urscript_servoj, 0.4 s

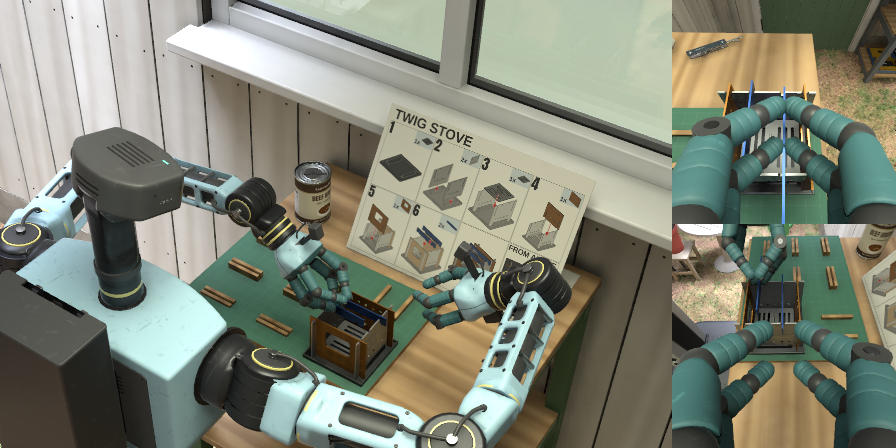R joints 64 84 -51 94 -38 91 -164, 424 -311 201, 0 82 -58, 100 0 0, 15, tips 19 -15 131, 19 16 131, -19 16 131, -19 -16 131. L joints 85 24 -84 110 -87 41 -97, 384 -157 146, -1 -82 -58, -100 0 0, 0, tips 19 7 131, 19 -6 131, -19 -7 131, -19 8 131. Torso joints 579. Base. Camera -690 -845 1415, 64 41 -65, 56 -83 2
servoj([1.1154, 1.4621, -0.8859, 1.6354, -0.6666, 1.5817, -2.8641]) # right
rq_move(222) # right
set_thumb([0.019, -0.015, 0.131]) # right
set_index([0.019, 0.016, 0.131]) # right
set_middle([-0.019, 0.016, 0.131]) # right
set_ring([-0.019, -0.016, 0.131]) # right
servoj([1.4898, 0.4272, -1.4716, 1.9237, -1.5099, 0.7075, -1.6999]) # left
rq_move(255) # left
set_thumb([0.019, 0.007, 0.131]) # left
set_index([0.019, -0.006, 0.131]) # left
set_middle([-0.019, -0.007, 0.131]) # left
set_ring([-0.019, 0.008, 0.131]) # left
set_torso([0.579])
set_base([0.000, 0.000, 0.0000])

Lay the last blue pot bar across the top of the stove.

servoj([1.1156, 1.4631, -0.8855, 1.6372, -0.6655, 1.5795, -2.8651]) # right
set_thumb([0.019, -0.016, 0.132]) # right
set_index([0.019, 0.015, 0.131]) # right
servoj([1.4964, 0.3515, -1.4872, 1.8699, -1.5517, 0.6877, -1.6579]) # left
set_thumb([0.019, 0.004, 0.130]) # left
set_index([0.019, -0.001, 0.129]) # left
set_middle([-0.019, -0.004, 0.129]) # left
set_ring([-0.019, 0.003, 0.129]) # left
set_base([0.000, 0.000, -0.0002])
